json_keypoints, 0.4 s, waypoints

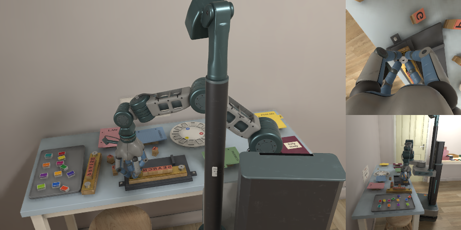R 235 467 54, 0 0 -100, 56 -83 0, 19, tips 0 -19 156, 19 0 156, 0 19 157, -19 0 156. Base. Camera -758 192 920, 85 9 -52, 8 -100 -4
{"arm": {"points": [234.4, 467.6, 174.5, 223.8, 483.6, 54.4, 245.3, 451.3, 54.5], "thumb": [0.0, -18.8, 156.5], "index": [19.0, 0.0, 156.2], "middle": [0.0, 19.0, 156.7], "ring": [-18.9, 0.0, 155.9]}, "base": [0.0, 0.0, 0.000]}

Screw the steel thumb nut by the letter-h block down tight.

{"arm": {"points": [234.7, 466.8, 178.3, 227.0, 476.1, 58.3, 242.6, 457.3, 58.3], "thumb": [0.0, -18.3, 155.9], "index": [17.0, 0.0, 155.2], "middle": [0.0, 16.6, 155.8], "ring": [-18.0, 0.0, 154.9]}, "base": [-0.1, 0.0, 0.001]}
